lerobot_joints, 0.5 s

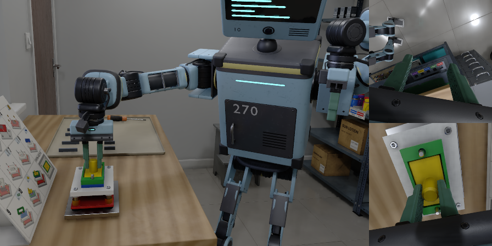R joints 104 36 -71 60 -103 98 -15, 629 -344 116, 0 0 -100, 58 -81 0, 23. L joints -5 133 49 119 -52 82 144, 381 246 295, 1 0 -100, 100 -1 1, 56. Torso joints 444. Base. Camera 1351 244 491, -88 -39 -26, -41 91 5
{"right_j1.pos": 103.5, "right_j2.pos": 36.5, "right_j3.pos": -71.0, "right_j4.pos": 59.6, "right_j5.pos": -102.9, "right_j6.pos": 98.3, "right_j7.pos": -14.6, "right_grip.pos": 21, "left_j1.pos": -5.3, "left_j2.pos": 132.7, "left_j3.pos": 48.7, "left_j4.pos": 119.4, "left_j5.pos": -52.0, "left_j6.pos": 82.1, "left_j7.pos": 143.6, "left_grip.pos": 50, "t1.pos": 444.3, "forward.pos": 0.0, "left.pos": 0.0, "turn_left.pos": 0.0}

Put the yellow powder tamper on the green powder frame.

{"right_j1.pos": 103.3, "right_j2.pos": 36.5, "right_j3.pos": -71.0, "right_j4.pos": 59.6, "right_j5.pos": -103.0, "right_j6.pos": 98.0, "right_j7.pos": -14.6, "right_grip.pos": 12, "left_j1.pos": -5.3, "left_j2.pos": 132.7, "left_j3.pos": 48.7, "left_j4.pos": 119.4, "left_j5.pos": -52.0, "left_j6.pos": 82.1, "left_j7.pos": 143.6, "left_grip.pos": 50, "t1.pos": 444.3, "forward.pos": 0.0, "left.pos": -0.2, "turn_left.pos": 0.0}
